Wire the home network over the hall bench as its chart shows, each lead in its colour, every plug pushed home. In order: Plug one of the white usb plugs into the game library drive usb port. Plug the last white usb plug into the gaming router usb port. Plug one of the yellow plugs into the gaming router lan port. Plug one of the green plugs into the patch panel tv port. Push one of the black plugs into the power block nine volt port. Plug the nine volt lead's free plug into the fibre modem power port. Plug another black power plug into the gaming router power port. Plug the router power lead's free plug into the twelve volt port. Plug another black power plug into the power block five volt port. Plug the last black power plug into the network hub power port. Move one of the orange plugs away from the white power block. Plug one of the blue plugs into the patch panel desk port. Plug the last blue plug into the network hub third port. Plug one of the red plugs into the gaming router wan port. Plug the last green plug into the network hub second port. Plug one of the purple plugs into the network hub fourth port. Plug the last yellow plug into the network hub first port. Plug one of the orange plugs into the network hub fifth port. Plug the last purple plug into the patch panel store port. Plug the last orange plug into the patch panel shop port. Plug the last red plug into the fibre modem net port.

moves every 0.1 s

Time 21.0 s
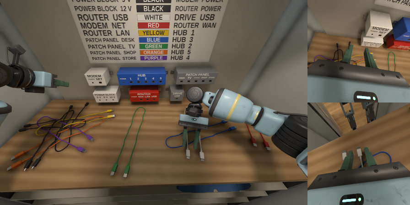C540 R538609310486571431402500520034e601563294 L402560356503564577600505492034e375578263 E500540

R501518500
R500516499
R500514498
R500511498
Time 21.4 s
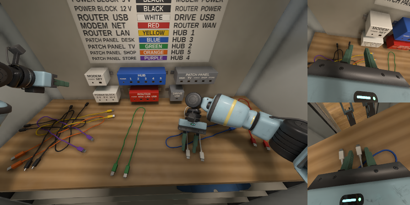C540 R539616310486571431402500520034e600567293 L402560356503564577600505492034e375578263 E500540

R500507498
R500504499
hold
hold
R500501500500500500466
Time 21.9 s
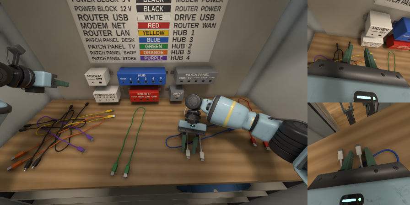C540 R539618309486571431402500520034e600568293 L402560356503564577600505492034e375578263 E500540

hold
R499501500500500500500
hold
hold
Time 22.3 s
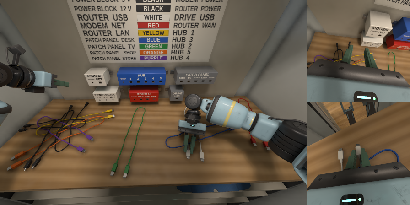C540 R539618309486571431402500520015e600568293 L402560356503564577600505492034e375578263 E500540

hold
hold
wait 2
R501490505e499492503
R502479512e498486505
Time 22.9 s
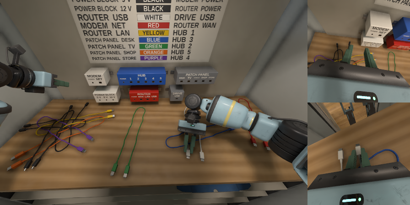C540 R539617310486570430402500520015e600567294 L402560356503564577600505492034e375578263 E500540

R503467521502504500500e498479506
R502463524503509499500e502472505
R500471524506518497500e511473499
R497486519509526496500e520483493
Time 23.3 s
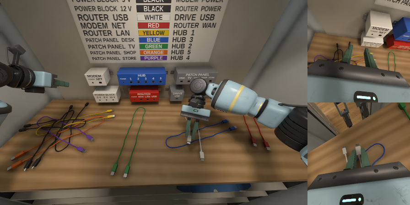C540 R539603319478574437406501534015e601556295 L402560356503564577600505492034e375578263 E500540

R496492517510530495500e524491488
R496495516509531494500e522495488
R496496516508531493500e519496488
R497497516507531493500e516494490
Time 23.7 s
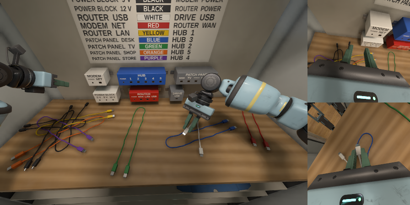C540 R538601327462585462430501572015e611553291 L402560356503564577600505492034e375578263 E500540

R497497516505531494500e514493491
R498499516502532495500e511494493
R498499516501532496500e509494494
R498499516501532496500e507493495
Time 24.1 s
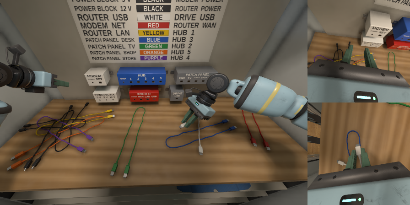C540 R536600334457589486471501596015e615550287 L402560356503564577600505492034e375578263 E500540

R498499516501532497500e505493496
R498499516500533498500
R499500515500533500500
R499500515500532502500
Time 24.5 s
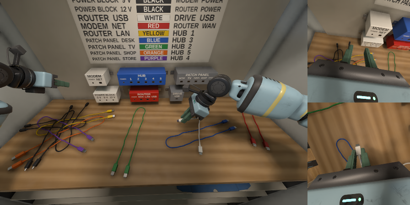C540 R536600341458591508519500598015e617549286 L402560356503564577600505492034e375578263 E500540

R499499516501532503500
R499498516501533503500
R499498515502533504500e501495500
R500498516504532504500e498495502
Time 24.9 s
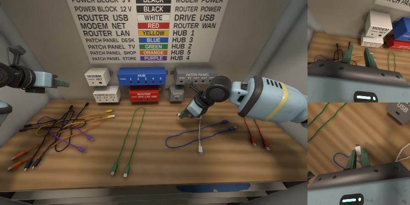C540 R535599347463588529562500578015e618547286 L402560356503564577600505492034e375578263 E500540

R501498516506531505500
R500496516507531506500
R501497515508531505500
R502496515510530504500
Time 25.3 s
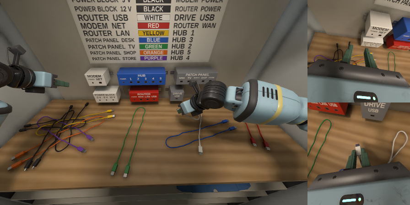C540 R535598353473583550588500548015e616548287 L402560356503564577600505492034e375578263 E500540

R502497514510528503500
R503499515509525503500
R502505520507520502500e481507512
R502512526505514500500e480507512
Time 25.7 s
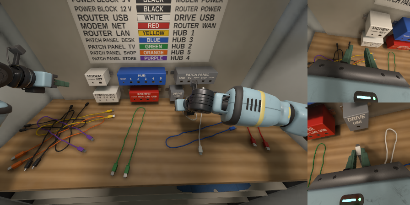C540 R536597360492573567599500511015e609552292 L402560356503564577600505492034e375578263 E500540

R501515525503508500500e484508509
R501515521
R501512517
R500509512
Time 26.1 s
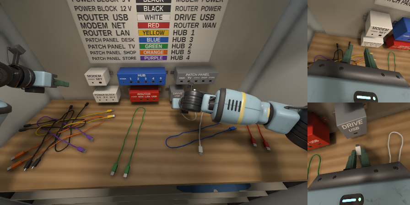C540 R536604371499571571600500501015e604555295 L402560356503564577600505492034e375578263 E500540

R500505506
hold
hold
hold
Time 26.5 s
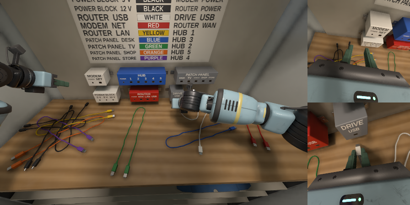C540 R536605372499571571600500501015e603556295 L402560356503564577600505492034e375578263 E500540

hold
R500499501
R499498503
R499497504
R499497504
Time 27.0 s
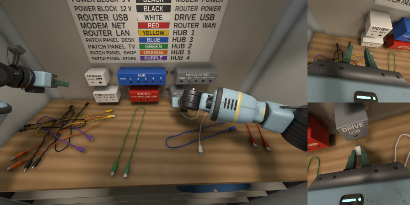C540 R536604373499571571600500501015e602555295 L402560356503564577600505492034e375578263 E500540

R499497504
R499497505
R500498505
R500499505
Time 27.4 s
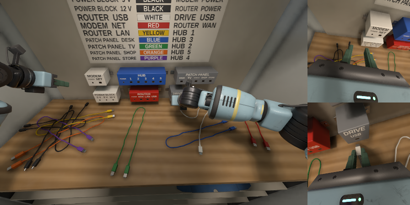C540 R536603376499571571600500501015e601555296 L402560356503564577600505492034e375578263 E500540

R500500505
R500500505
R500500505
R500500505
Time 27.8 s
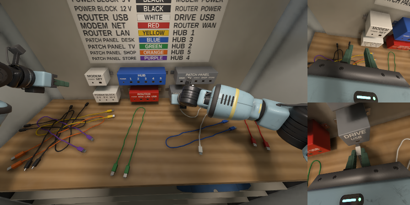C540 R536603378499571571600500501015e600555296 L402560356503564577600505492034e375578263 E500540

R500501506
R500501506
R500500505
R500499505
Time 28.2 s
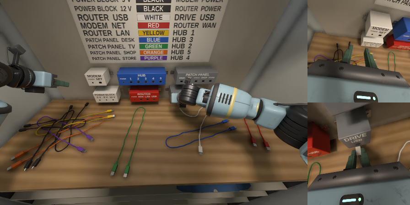C540 R536603380499571571600500501015e599555297 L402560356503564577600505492034e375578263 E500540

R500499505
R500500506
R500500508
R500500510
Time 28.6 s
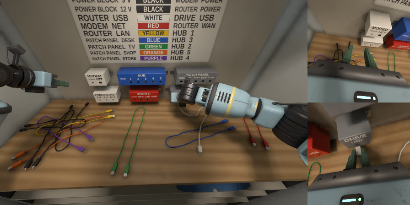C540 R536603381499572570600500501015e598555298 L402560356503564577600505492034e375578264 E500540

R501500512
R500501502501500500500
hold
hold
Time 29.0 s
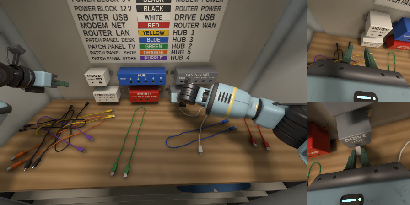C540 R536603380499572570600500501015e598555297 L402560356503564577600505492034e375578263 E500540

hold
hold
hold
R501500503502500500500
R501500504505500500500
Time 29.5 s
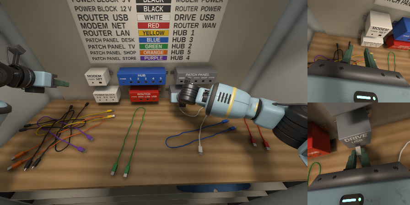C540 R536603380499572570600500501015e598556297 L402560356503564577600505492034e375578263 E500540

R501501504506500500500
R501500505505499500500
R501500505502499500500
R501499505498502500500
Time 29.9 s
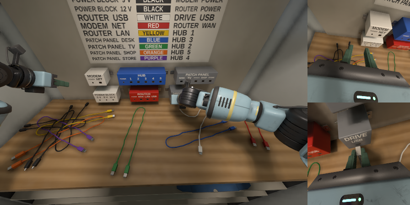C540 R536604381498567574600500503015e599557297 L402560356503564577600505492034e375578263 E500540

R500498506495505500500
R500498506494504500500
R501498507495500500500
R501499507499497500500
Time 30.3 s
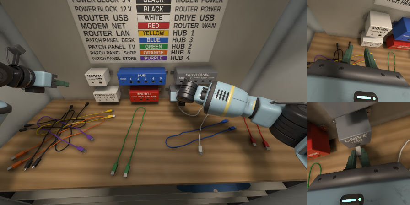C540 R536603381501575566600500499015e596555298 L402560356503564577600505492034e375578263 E500540

R502500507504496500500
R501500507506499500500
R501500507505501500500
R500500507504502500500
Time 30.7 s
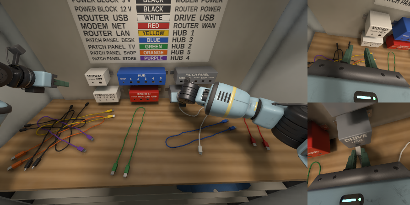C540 R536603381499572569600499502015e598556298 L402560356503564577600505492034e375578263 E500540

hold
hold
hold
R501500507504500500500
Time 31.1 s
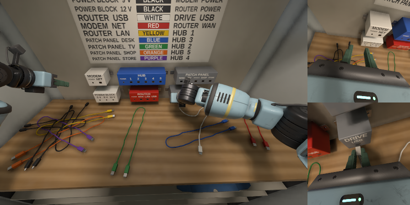C540 R536603381500572570600500501015e598556298 L402560356503564577600505492034e375578263 E500540

R501501506508500500500
R501502505510500500500e505504497
R501501505508499500500
R502500505504498500500
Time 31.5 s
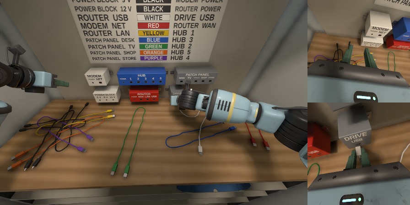C540 R536604381499564577600500502015e600558296 L402560356503564577600505492034e375578263 E500540

R501499506500500500500
R500499506496504500500
R500498506494505500500
R500498507494503500500
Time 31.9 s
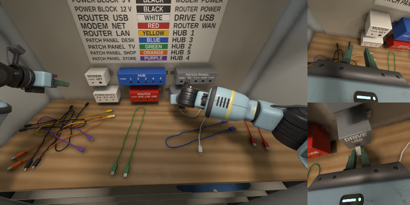C540 R536604381501568574600500500015e598556298 L402560356503564577600505492034e375578263 E500540

R501499507498499500500
R502500507502495500500
R502500507505496500500
R501500507505501500500
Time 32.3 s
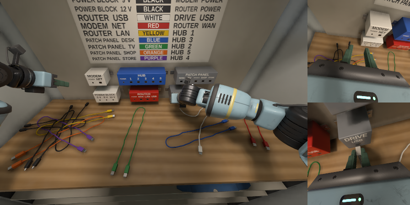C540 R536604381498570572600500503015e599556297 L402560356503564577600505492034e375578263 E500540

R500500507504503500500
hold
hold
hold
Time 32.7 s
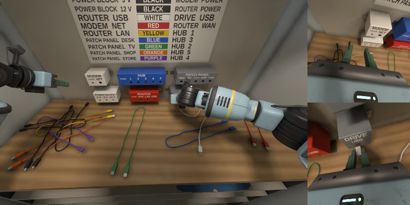C540 R536604381500568573600499501015e598557297 L402560356503564577600505492034e375578263 E500540

R501499506498500500500
R501498505493500500500
R501498505493499500500
R501498505497498500500
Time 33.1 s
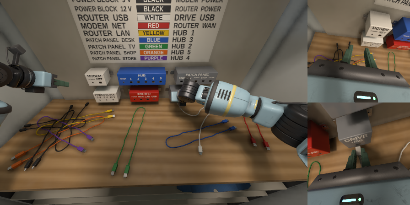C540 R536603381499575566600499502015e597555298 L402560356503564577600505492034e375578263 E500540

R500500506502500500500
R500501506507504500500e498501501
R500501506509505500500
R500501507509502500500
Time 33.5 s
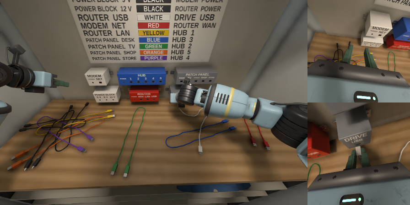C540 R536603381502570571600499498015e597555298 L402560356503564577600505492034e375578263 E500540

R501500507505498501500
R502499508501495501500
R501499508499497500500
R501499507498501500500
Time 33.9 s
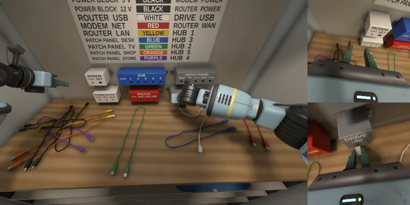C540 R536604381498570571600500503015e599556297 L402559356503564577600505492034e375578264 E500540

R500499507
hold
R500499507502501500500
hold
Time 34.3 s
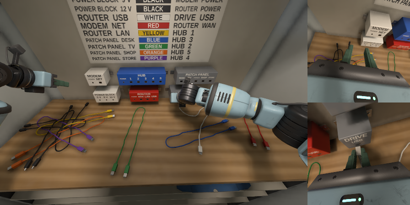C540 R536603381500572570600500501015e598555298 L402560356503564577600505492034e375578263 E500540

hold
R501499505
R501499503
R501499502
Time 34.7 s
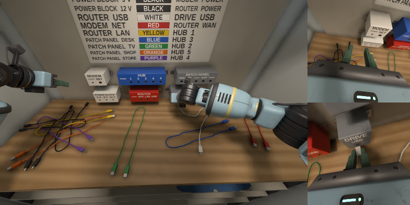C540 R536603380499571570600500501015e598555297 L402560356503564577600505492034e375578263 E500540

hold
hold
R500499500
R501499497
R501500496
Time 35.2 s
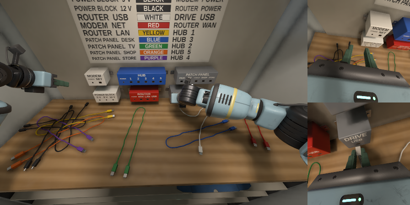C540 R536603380500571571600500501015e599555297 L402560355503564577600505492034e375578263 E500540

R502500496
hold
hold
hold
R500499501
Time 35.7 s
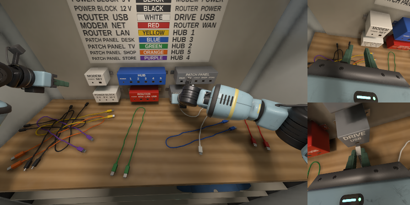C540 R536603379500571571600500501015e600555296 L402560355503564577600505492034e375578263 E500540

R501499502
R501499504
R501500505
R500500506
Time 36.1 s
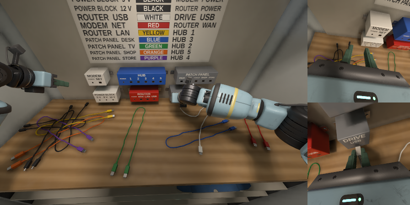C540 R537603380500571571600500501015e599555297 L402560355503564577600505492034e375578263 E500540

R500500505
R500500506
R501500508
R501500509
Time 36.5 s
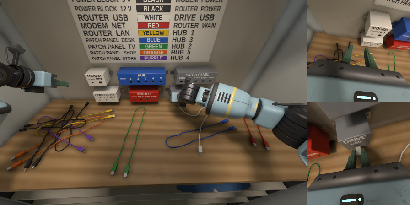C540 R536603382499571570600500501015e598556298 L402560356503564577600505492034e375578263 E500540

R501500511
R501500512
R500501502500500500500
R501500499501500500500
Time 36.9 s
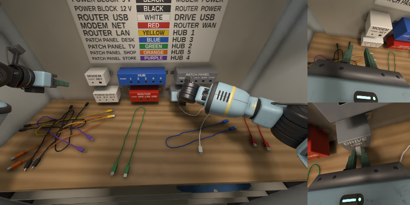C540 R536603383500572569600500501015e597555297 L402560355503564577600505492034e375578263 E500540

hold
hold
hold
hold
R501499499500501500512
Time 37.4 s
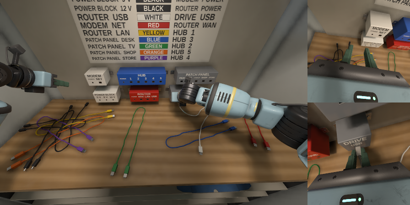C540 R537603382499571571600500501015e598556297 L402560355503564577600505492034e375578263 E500540

hold
hold
hold
R500499500
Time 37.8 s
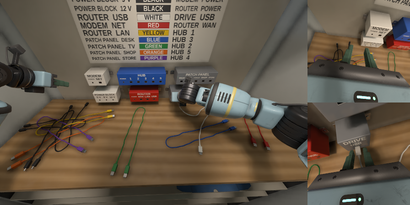C540 R537603382500571571600500500027e598556297 L402560355503564577600505492034e375578263 E500540

R500493493
R500485485500499500500
R500479475499495500500
R501477467496489500503
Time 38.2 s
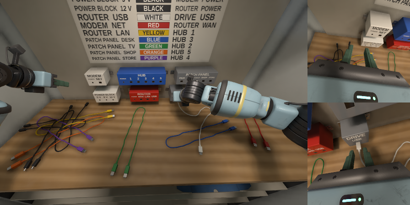C540 R537598376498571570600500504027e603553295 L402560355503564577600505492034e375578263 E500540

R501484468493481499500e527484486
R502495473490474498505
R502503477489470497500
R502506479489469496500
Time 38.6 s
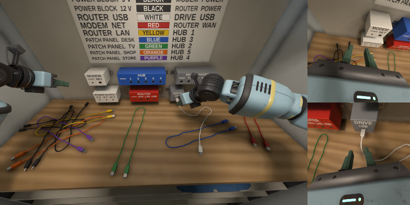C540 R538594363476581553591499543033e613548289 L402560355503564577600505492034e375578263 E500540

R503506479491469495500
R504505479492469495500
R505504479494469495500
R505504479496468495500e506498495
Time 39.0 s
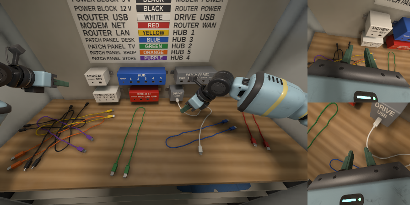C540 R540597353463588530562500578033e617548286 L402560355503564577600505492034e375578263 E500540

R505503479498468496500
R505503479498468496500
R506503478499468497500
R507503479499468499500
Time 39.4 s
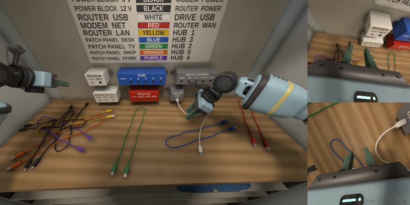C540 R542598344458590509519500598033e619549285 L402560356503564577600505492034e375578263 E500540

R507503479500468500500
R506502479500467501500e501502499
R506502479500468503500e500502500
R506502479499468504500e499505500
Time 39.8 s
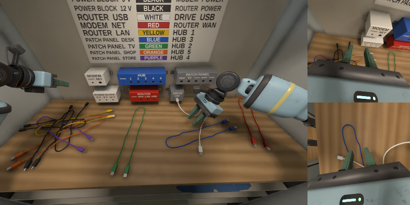C540 R545599335457589487472500596033e620550284 L402560355503564577600505492034e375578263 E500540

R507503478498468504500e497506502
R507504478497468505500e495506504
R507506479496469506500e493507505
R508507479494469507500e491508506
